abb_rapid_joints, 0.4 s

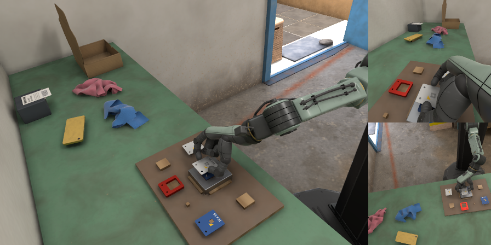R joints -15 -10 103 -39 -62 107, 562 20 58, 55 21 -81, 34 -94 -1, 27, tips 22 25 129, 22 87 131, 8 54 76, -13 52 67. Torso joints 783. Camera 651 558 657, -7 -78 -62, -98 18 -11
MoveAbsJ [-15.2,-9.8,103.4,-38.9,-61.5,106.7], vmax, fine, tool0;
g_MoveTo 26.6;
Set_thumb [22.1,24.6,129.5];
Set_index [22.1,86.6,131.0];
Set_middle [8.2,54.0,76.1];
Set_ring [-13.3,51.8,67.1];
Set_torso [782.6];

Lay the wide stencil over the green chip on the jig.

MoveAbsJ [-16.9,-11.0,104.1,-39.4,-62.1,108.2], vmax, fine, tool0;
g_MoveTo 11.0;
Set_thumb [22.8,31.9,126.8];
Set_index [23.2,79.1,128.6];
Set_middle [8.3,54.1,76.1];
Set_ring [-13.3,51.8,67.0];
